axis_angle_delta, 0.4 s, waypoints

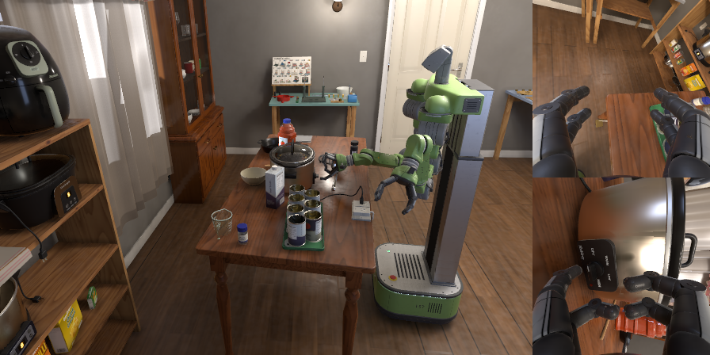R 581 -9 98, 97 6 -24, 24 -3 97, 59, tips 18 -63 147, 18 11 109, -18 11 108, -18 -11 108. L 281 626 239, 38 60 -70, 92 -17 35, 91, tips 18 54 146, 18 -53 147, -18 -54 147, -18 54 146. Base. Camera 481 1855 905, 19 -89 -42, -98 -20 -3

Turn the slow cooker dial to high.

right position: 0.0 0.1 -1.1; rotation: 0.52 -0.68 0.51 0.2; gripper: 6.0; thumb: 0.0 -0.1 0.0; index: 0.0 0.0 0.0; middle: 0.0 0.0 0.0; ring: 0.0 0.0 0.0
left position: 0.0 0.0 0.0
base: 0.0 0.0 0.0
